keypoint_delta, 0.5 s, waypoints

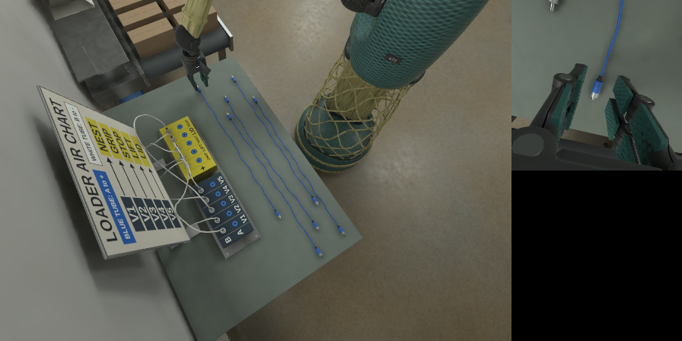R -204 917 731, 0 100 0, -86 0 -51, 34. Base. Camera 1809, 4 94 34, 100 -4 0

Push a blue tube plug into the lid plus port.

R496552498489500496506500507 B500500500
